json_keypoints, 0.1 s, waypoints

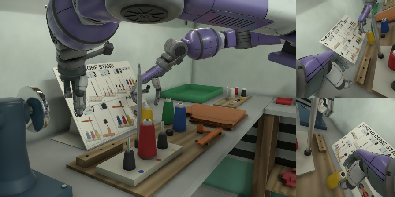R 592 -61 136, 0 0 -100, 77 64 0, 49, tips 15 14 125, 24 78 125, 6 78 125, -10 40 66. L 576 272 182, 0 0 -100, -76 64 0, 35, tips 15 -22 124, 24 -72 125, 6 -72 125, -10 -40 66. Base. Camera 41 734 360, 55 -81 -21, -82 -57 1
{"right": {"points": [591.7, -60.3, 255.9, 565.1, -82.9, 136.0, 618.1, -38.9, 135.7], "thumb": [15.2, 14.4, 124.6], "index": [24.1, 78.1, 125.2], "middle": [6.0, 78.5, 125.1], "ring": [-9.8, 40.5, 65.8]}, "left": {"points": [576.3, 272.4, 302.0, 555.0, 290.2, 182.0, 597.4, 254.6, 182.0], "thumb": [15.1, -21.8, 124.0], "index": [23.8, -72.2, 125.1], "middle": [6.4, -72.2, 125.0], "ring": [-9.8, -40.4, 65.9]}, "base": [0.0, 0.0, 0.000]}

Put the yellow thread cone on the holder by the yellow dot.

{"right": {"points": [591.1, -60.1, 251.9, 565.2, -83.1, 131.9, 618.0, -38.7, 131.8], "thumb": [14.5, 14.2, 124.5], "index": [24.1, 78.2, 125.2], "middle": [6.0, 78.1, 125.0], "ring": [-9.9, 40.5, 65.8]}, "left": {"points": [575.5, 272.6, 300.7, 554.9, 290.2, 180.5, 597.3, 254.6, 180.8], "thumb": [15.0, -21.8, 123.9], "index": [23.8, -72.3, 125.0], "middle": [6.3, -72.2, 124.9], "ring": [-9.8, -40.4, 66.7]}, "base": [-0.1, -0.1, 0.000]}
